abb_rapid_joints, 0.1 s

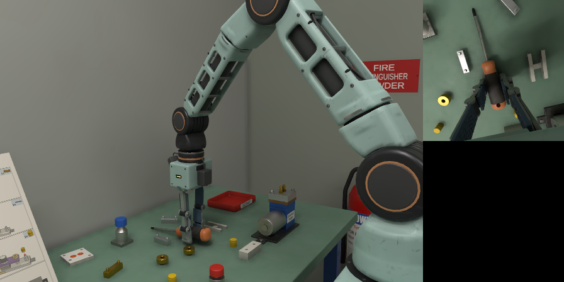R joints 5 32 -5 105 4 43 -13, 509 -78 28, 1 0 -100, 0 -100 0, 31. Torso joints 375. Base. Camera -69 605 402, 59 -79 -16, -80 -60 -2
MoveAbsJ [5.0,31.5,-5.5,105.3,4.5,42.6,-13.2], vmax, fine, tool0;
g_MoveTo 30.7;
Set_torso [375.4];
Set_base [0.0,0.0,0.0];

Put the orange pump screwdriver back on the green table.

MoveAbsJ [4.9,32.2,-5.5,105.1,4.4,42.6,-13.0], vmax, fine, tool0;
g_MoveTo 48.0;
Set_base [0.0,-0.2,0.0];
